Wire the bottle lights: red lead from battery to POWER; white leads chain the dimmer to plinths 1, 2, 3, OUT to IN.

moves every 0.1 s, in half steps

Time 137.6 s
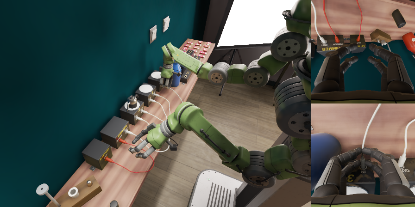C543 R521675485499600501454500411000t518491644i518505642m482510645r482488645e586621441 L483645346429570498480477405026t519521646i518479647m482479646r482520647e590639321

hold
R504498498t500520489i500474484m500467480r500534480 L500496509499500494500t500504500i500496500m500496500r500505500
R502498499t500511495i500485492m500478489r500523489 L500492522499502485500t500510500i500490500m500490500r500510500
Rt500497501i500504501m500498499r500504498 L497488539500502480500t500515500i500485500m500485500r500515500
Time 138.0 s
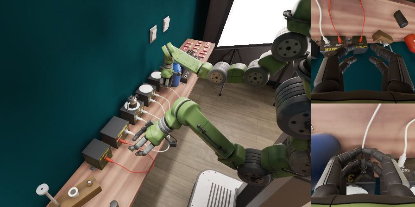C543 R521675485499600500454500411000t518491644i518505643m482511645r482487645e585621441 L483644349434575498478478405038t519527646i518473647m482474647r482526647e586638322

R502496499t500489503i500515504m500509502r500493502 L494488554500502480500t500517500i500482500m500482500r500518500
Rt500487503i500517504m500511502r500491501 L492486566500502480500t500514500i500485500m500485500r500515500
R502496499m500511501r500491501 L490484571499504480500m500490500
R502490499t500497500i500506501m500505500r500496500 L488482577499504480500
